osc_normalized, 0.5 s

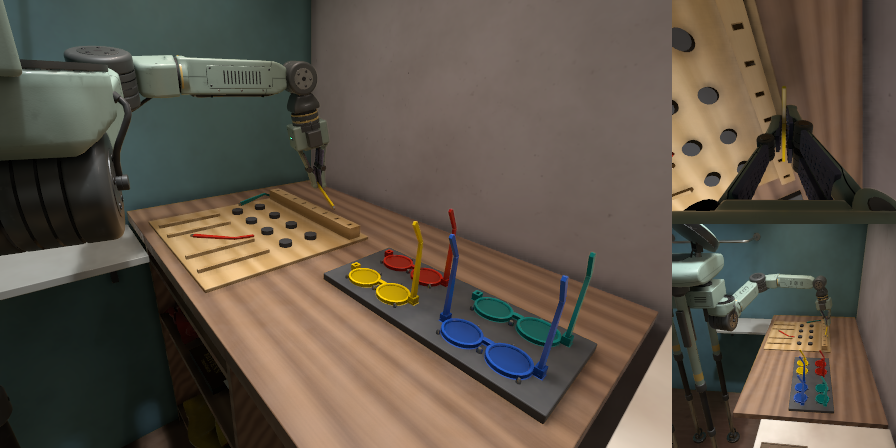R 767 260 903, 23 -1 -97, 93 -31 22, 4. Base. Camera 207 -403 1135, 64 67 -37, 73 -68 3

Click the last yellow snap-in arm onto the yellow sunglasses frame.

[-0.022, -0.018, 0.092, 0.128, -0.347, -0.427, 1.00, 0.000, 0.000, 0.000]
